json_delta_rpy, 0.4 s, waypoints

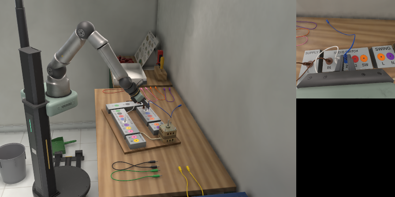R 310 -522 966, 56 -32 -77, -49 -87 0, 11. Base. Camera -995 -1537 1805, 71 55 -43, 63 -78 5

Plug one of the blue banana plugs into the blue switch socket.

{"arm": {"position": {"x": -0.7, "y": 0.0, "z": -0.9}, "rotation": {"roll": 0.1, "pitch": -0.1, "yaw": -0.8}, "grip": 0.00}, "base": {"forward": -0.4, "left": -0.5, "turn_left": 0.0}}
